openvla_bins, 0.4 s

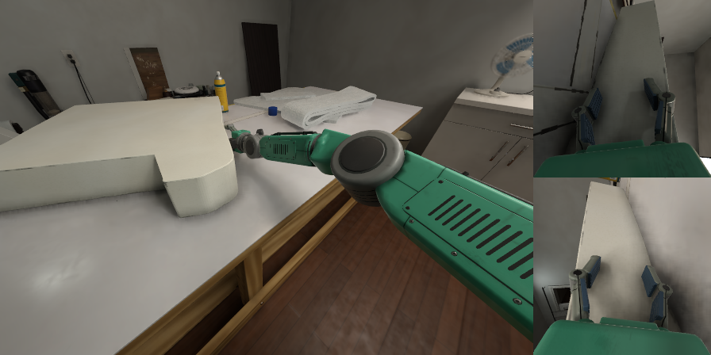R -156 -163 717, -62 -31 72, 5 90 43, 66. L -794 -49 567, 15 -43 89, -5 -90 -42, 66. Base. Camera 376, 1 -79 -61

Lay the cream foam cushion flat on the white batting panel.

122 109 107 141 127 131 142 136 107 110 142 126 129 144 128 128 128
